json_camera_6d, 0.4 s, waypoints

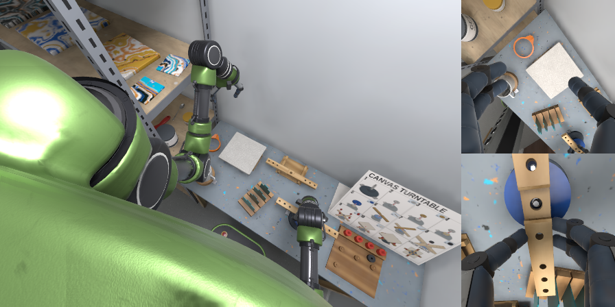R 314 268 856, 4 46 89, -55 75 -36, 24, tips 0 -19 145, 12 22 147, -12 22 146. L -23 -233 761, -9 28 95, 97 -18 14, 74, tips 0 46 145, 12 -45 147, -12 -45 147. Base. Camera 979, 0 -46 -89
{"right": {"position": [0.314, 0.268, 0.856], "rotation": [0.835, 0.474, -0.278, -0.548, 0.754, -0.362], "gripper": 0.024, "thumb": [0.000, -0.019, 0.145], "index": [0.012, 0.022, 0.147], "middle": [-0.012, 0.022, 0.146]}, "left": {"position": [-0.023, -0.233, 0.761], "rotation": [-0.208, -0.942, 0.262, 0.974, -0.176, 0.141], "gripper": 0.074, "thumb": [0.000, 0.046, 0.145], "index": [0.012, -0.045, 0.147], "middle": [-0.012, -0.045, 0.147]}, "base": [0.000, 0.000, 0.000]}

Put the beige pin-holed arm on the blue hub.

{"right": {"position": [0.313, 0.274, 0.867], "rotation": [0.835, 0.474, -0.279, -0.549, 0.754, -0.362], "gripper": 0.010, "thumb": [0.000, -0.001, 0.137], "index": [0.012, 0.003, 0.140], "middle": [-0.012, 0.004, 0.141]}, "left": {"position": [-0.023, -0.233, 0.761], "rotation": [-0.208, -0.942, 0.262, 0.974, -0.176, 0.141], "gripper": 0.074, "thumb": [0.000, 0.046, 0.146], "index": [0.012, -0.045, 0.147], "middle": [-0.012, -0.045, 0.147]}, "base": [0.000, 0.000, 0.000]}
